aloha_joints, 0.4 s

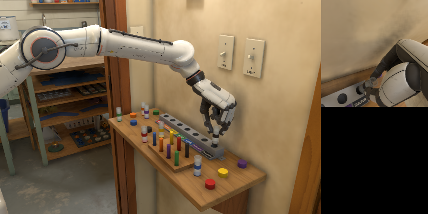R joints 12 51 53 -48 61 43, 846 -244 102, 0 1 -100, 55 -84 0, 8, tips 23 44 176, 22 84 178, 9 64 89, -14 61 80, -31 59 72. Torso joints 483. Camera 161 -786 528, 58 73 -37, 78 -62 -1
[0.207, 0.889, 0.926, -0.846, 1.070, 0.749, 0.06, 0.023, 0.044, 0.176, 0.022, 0.084, 0.178, 0.009, 0.064, 0.089, -0.014, 0.061, 0.080, -0.031, 0.059, 0.072, 0.483]

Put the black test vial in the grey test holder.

[0.204, 0.883, 0.955, -0.857, 1.046, 0.790, 0.00, 0.024, 0.055, 0.173, 0.024, 0.073, 0.175, 0.009, 0.064, 0.089, -0.015, 0.060, 0.080, -0.031, 0.059, 0.072, 0.483]
